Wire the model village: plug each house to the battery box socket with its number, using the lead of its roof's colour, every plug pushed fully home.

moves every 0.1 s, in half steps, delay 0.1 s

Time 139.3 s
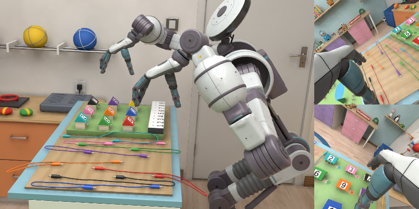C517 R455609748500600500400500509119t521486652i530630654m506630655e512582854 L505607608500600500600500491119t521514652i530370654m506370654e594634558

hold
Li499500500m500502500
Li497500500m500524498
Li494500500m500554482
Li493500499m502567454
Lm503549448
Lm502522462
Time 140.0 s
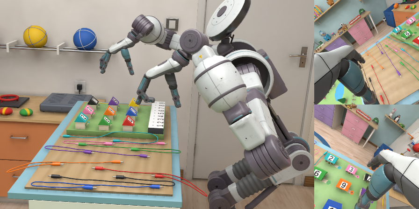C517 R455609748500600500400500509119t521486652i530630654m506630655e512582854 L505607608500600500600500491086t521514652i523373654m507440614e594634558

hold
Lm500502492
Lm500500494
Ri499500500m500498500
Ri497500500m500476498
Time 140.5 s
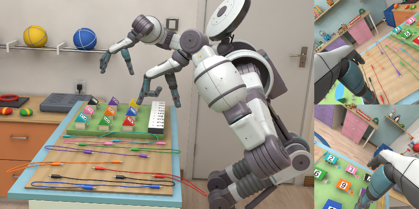C517 R455609748500600500400500509119t521486652i530630654m506630654e512582854 L505607608500600500600500491083t521514652i522374654m508445593e594634558

Ri494500500m501446482
Ri493500499m502433454
Rm502451448
Rm502478462
hold
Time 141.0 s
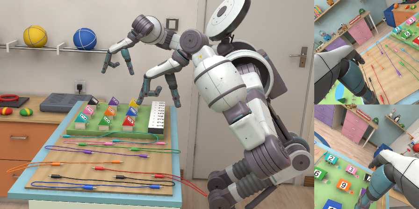C517 R455609748500600500400500509084t521486652i522626654m508556602e512582854 L505607608500600500600500491083t521514652i522374654m508445593e594634558

Rm501498492
Rm500500494
R500494500e495514495 L500494500
R500482500e487530488 L502482500e492492503
R500464500e484534482 L502466500e488480503
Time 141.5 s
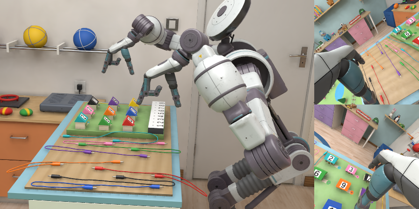C517 R455608748500600500400500509083t521486652i522625654m508555593e511585853 L505606608500600500600500491083t521514652i522375654m508445593e594633558

R500452500500500502500e484524478 L500452500e486468502
R502442498e485514474 L500444500500500500500e486454498
R502444498e489504475 L500444500e488454499
R500450498e491498477 L500450500e492456499
R498454500e494492479 L500454500e496458502
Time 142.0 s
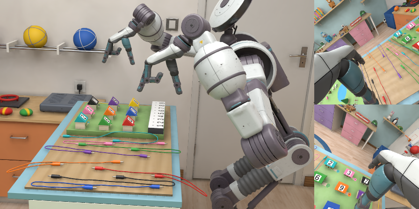C517 R455594748499600500400499509083t521486652i522625654m508555593e508588848 L505592608500600500600500491083t521514652i522375654m508445593e590622558

R498454500e494492479 L500454500e496458502
R500454500e495494477 L500452500e494458501
R500458500e495498475 L500456500e494460501
R500470500e497506475 L498466500e498470504
R498486500502500498500e495522473 Le497486506
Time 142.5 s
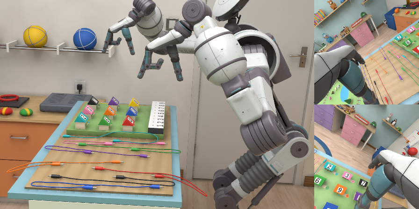C517 R455583748499600500400499509083t521486652i522625654m508555593e507587842 L505581608500600500600500491083t521514652i522375654m508445593e589612559

R498500500e496524481
Re497516492
hold
hold
hold
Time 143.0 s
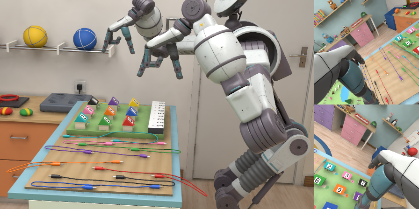C517 R455583748500600500400500509083t521486652i522625654m508555593e507590840 L505581608500600500600500491083t521514652i522375654m508445593e589612559

R500498500
Le513488495
Le525478491
Le527474491
Le527476491
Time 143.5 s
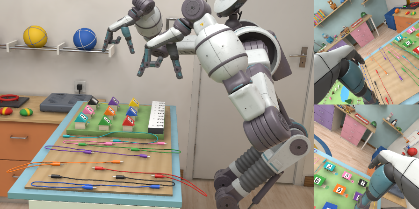C517 R455583748500600501400500509083t521486652i522625654m508555593e507590840 L505581608500600500600500491083t521514652i522375654m508445593e593609558

Le525476493
Le525476493
Le523476495
Le523478495
L500498500e523476495
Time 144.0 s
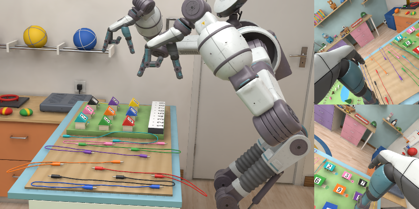C517 R455583748500600500400500509083t521486652i522625654m508555593e507590840 L505581608500600500600500491083t521514652i522375654m508445593e599603556

Le523476495
Le523478495
Le521478496
Le521480496
Le521478496
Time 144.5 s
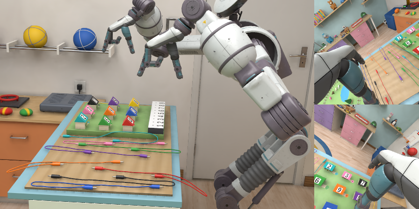C517 R455583748500600500400500509083t521486652i522625654m508555593e507590840 L505581608500600500600500491083t521514652i522375654m508445593e604597555

Le521480496
Le518476498
Le518478498
L500500502e518476498
Le518478498
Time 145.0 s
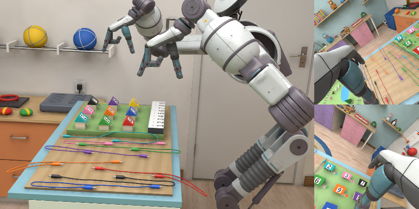C517 R455583748500600501400500509083t521486652i522625654m508555593e507590840 L505581608500600500600500491083t521514652i522375654m508445593e609592554

Le518480498
Le516478500
Le516478500
Le518474500
Le518478500
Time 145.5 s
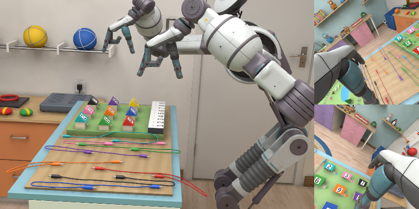C517 R455583748500600501400500509083t521486652i522625654m508555593e507590840 L505581608500600500600500491083t521514652i522375654m508445593e613586554

Le518478500
Le520476500
Le520474500
Le518476500
Le516474500
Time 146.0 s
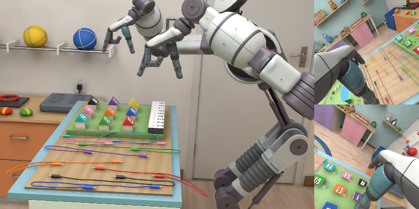C517 R455583748500600501400500509083t521486652i522625654m508555593e506590840 L505581608500600500600500491083t521514652i522375654m508445593e618580554

Re500498498 Le516474502
Le518470504
Le518472504
Le518472504
hold
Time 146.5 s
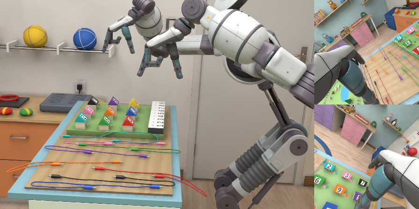C517 R455583748500600500400500509083t521486652i522625654m508555593e506590839 L505581608500600500600500491083t521514652i522375654m508445593e622573555

Le508484503
L500500500
hold
hold
hold
Re506478517
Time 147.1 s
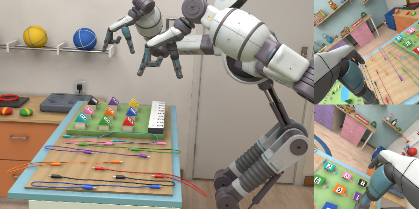C517 R455583748500600501400500509083t521486652i522625654m508555593e506590840 L505581608500600500600500491083t521514652i522375654m508445593e623571555

Re511454527
Re514438534
Re516436534
R500500500498500500500e518434532
Re519434528
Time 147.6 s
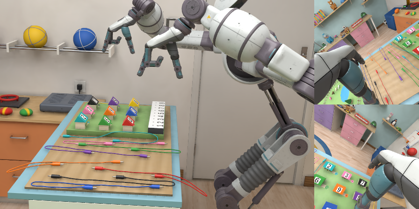C517 R455583748500600501400500509083t521486652i522625654m508555593e510576847 L505581608500600500600500491083t521514652i522375654m508445593e624571555

Re521434529
Re520436522
Re522436523
Re520436516
R500498502
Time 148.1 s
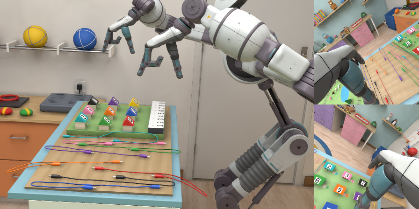C517 R454583748500600501400500509083t521486652i522625654m508555593e515559852 L505581608500600500600500491083t521514652i522375654m508445593e624571555

Re509480509
hold
hold
hold
hold
R490512521498506500500t500503501i499496501
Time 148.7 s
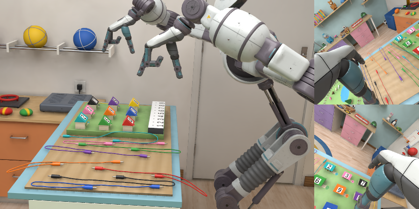C517 R454583748500600500400500509083t521486652i522625654m508555593e516557853 L505581608500600500600500491083t521514652i522375654m508445593e624571555

R479526542496512500500t500506501i499493500
R468540565494520499500t500510501i500490500
R465544574492526501500t500511500i500491499
R463546578492534503500t500511500i500492499e532528538
R463544574492536503500t500510500i500491500e527524529
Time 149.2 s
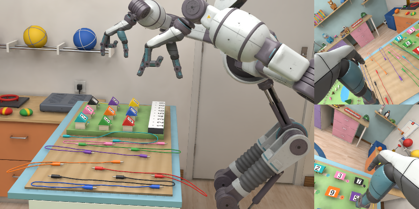C517 R447592763499600494404500527063t522500653i521612654m508555593e522564861 L505581608500600500600500491083t521514652i522375654m508445593e624571555

R466542570491538505500t500511500i500490496e525524527
R466540569489538505500t500510499i501489490e523528525
R468540565491538505500t500510494i502490485e520524520
R471536563491538505500t502511486i503491485
R471534557493538507500t502511482i502491491
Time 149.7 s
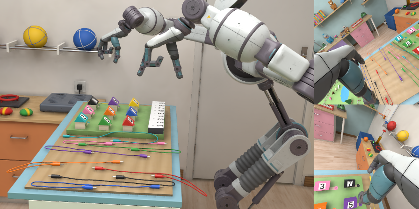C517 R438602780492599487418501557037t522517647i524594639m508555593e527570867 L505581608500600500600500491083t521514652i522375654m508445593e624571555

R473536557493538507500i502490496
R471534555493538509500t500507493i501490499
R473534555493538509500t500508497i501494499
R474534553495536509500t500510499i500495500e505516505
R474534553495536509500i500496500e504514502
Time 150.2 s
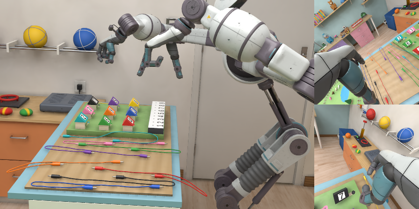C517 R431611794480597485441501581018t524530633i526582635m508555593e530576869 L505581608500600500600500491083t521514652i522375654m508445593e624571555

R474536553495538509500t500507500e502520500
R474538551497538510500t501499499i501497499e496522496
R476546550497538510500t501507496i502488495m500500497e495524493
R477552546497538510500t500499500i500499500m500499500e495526493
R479558542499538512500t500502501m500500501
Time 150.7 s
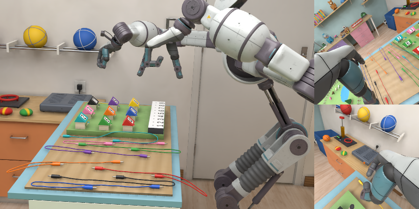C517 R424621807468594489470501596005t525538631i527572633m508554591e530581868 L505581608500600500600500491083t521514652i522375654m508445593e624571555

R480564536499538512500t500500501i500503501m500500501
R484570532501538510500t500502501i500503501m500500501
R487578527501538510500e482540478
R490590517501538510500i499502501e481544474
R493596511501538512500e481552470
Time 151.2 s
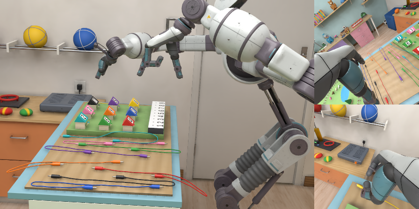C517 R419640815458591501503501600007t525538633i527578635m508554593e526592863 L505581608500600500600500491083t521514652i522375654m508445593e623571555

R497598506503534510500e480554465
R500594502503528508500e482552466
R500582498501518506500e489544473
R500570498502512504500e494536479
R500554500e497526488
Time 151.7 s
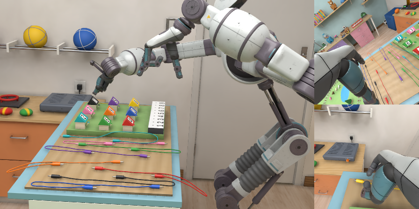C517 R419661816453587511525501597007t525538633i526578635m508554593e523604856 L505581608500600500600500491083t521514652i522375654m508445593e624571555

R502542500e499518492
R500522500
hold
hold
hold
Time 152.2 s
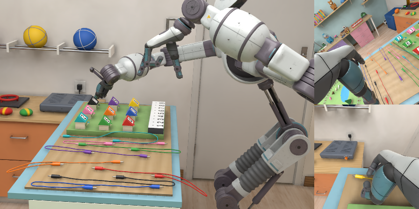C517 R419667816453587512525500597007t525538633i526578635m508554593e523606855 L505581608500600500600500491083t521514652i522375654m508445593e624571555

R488504513
R475510523
R466516530500496498500
R468518529
R480520520500496500500
R491522507
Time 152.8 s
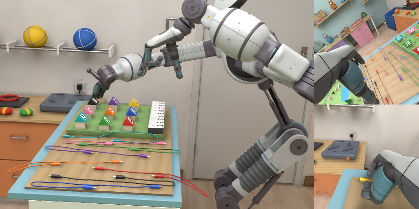C517 R413670822454588511524500597007t525538633i526578635m508554593e522607854 L505581608500600500600500491083t521514652i522375654m508445593e624571555

hold
R500504500
hold
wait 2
R500504500
R500506500
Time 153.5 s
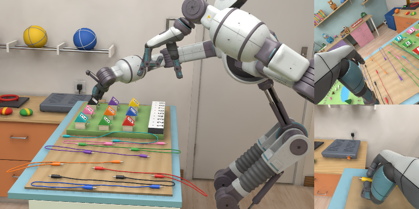C517 R412673822453588511523500597007t525538633i526578635m508554593e522608854 L505581608500600500600500491083t521514652i522375654m508445593e624571555

hold
hold
hold
R500504500
R500506500
hold
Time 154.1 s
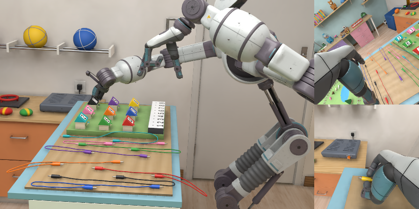C517 R412674822453588511523500597007t525539633i526578635m508554593e522609854 L505581608500600500600500491083t521514652i522375654m508445593e624571555

hold
Rt499499500
hold
Rt499501500i500498500
Rt500504500i501495500
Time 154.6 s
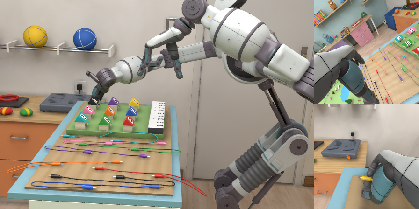C517 R412674822453588511523500597007t525539633i526578635m508554593e522609854 L505581608500600500600500491083t521514652i522375654m508445593e624571555

hold
Ri501495500
Rt499503500i500495500
Ri500495500
Rt499499501i500499500
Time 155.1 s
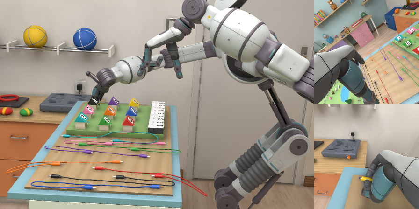C517 R412674822453588511523500597000t525542633i527571636m508554593e522609854 L505581608500600500600500491083t521514652i522375654m508445593e624571555

Rt500500499i501499499m500500499
Rt500502499i501497498m500499496
hold
Rt500503499m500500496
Rt500503499i500497499m500500496
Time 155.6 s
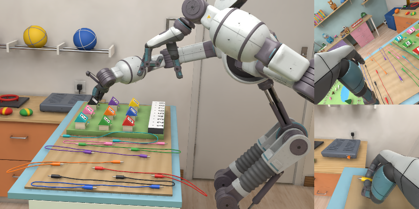C517 R412674822453588511523500597000t525542632i528570635m508553589e522609854 L505581608500600500600500491083t521514652i522375654m508445593e624571555

Rm500500496
Rm500500496
Rm500500496
hold
Rm500501497
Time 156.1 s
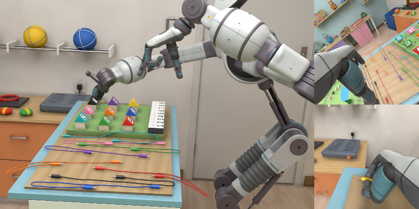C517 R412674822453588511523500597000t525542632i527570635m509554583e522609854 L505581608500600500600500491083t521514652i522375654m508445593e624571555

hold
hold
hold
hold
hold
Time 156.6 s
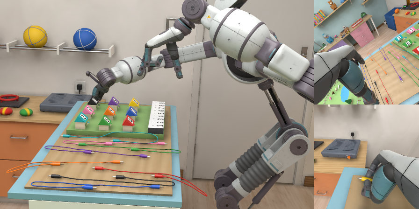C517 R412674822453588511523500597000t525542632i527570635m509555581e522609854 L505581608500600500600500491083t521514652i522375654m508445593e624571555

hold
hold
hold
R498496500t500505499i501495498e498490502
R498488500t500508498i501493497m500501499
R498476500t500506498i501494497m500501498
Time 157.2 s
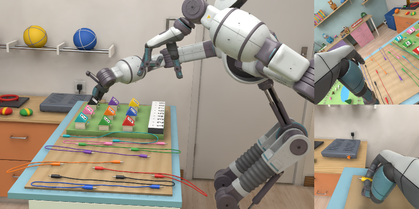C517 R412673822453588511523500597000t524543633i527569635m509555581e522607854 L505581608500600500600500491083t521514652i522375654m508445593e624571555

R500468500t501504498i501496498
R500452500498498498500t501503499i501497499
R500436500498492496500e502466516
R500420502497482490500m500500501e505452525
R500414502498472484500e509444529 L500500500
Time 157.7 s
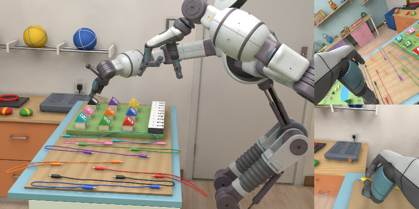C517 R412660822455589508517500599000t525543633i528570636m509556579e523601857 L505581608500600500600500491083t521514652i522375654m508445593e624571555

R504416500498468480500t500504498
R510424497498466480500
R521436494501466478500
R529446489501466478500
R540460485503466478500e521464527
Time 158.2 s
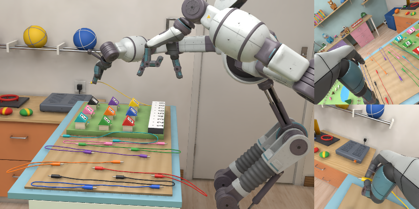C517 R416642820472596497488500599000t524543633i528570636m508556580e527590864 L505581608500600500600500491083t521514652i522375654m508445593e623571555

R546472481502466480500e521470525
R549484480504466480500e522476523
R549494480507466479500t501504498
R548498481507466479500i500497498
R549498480506466481500
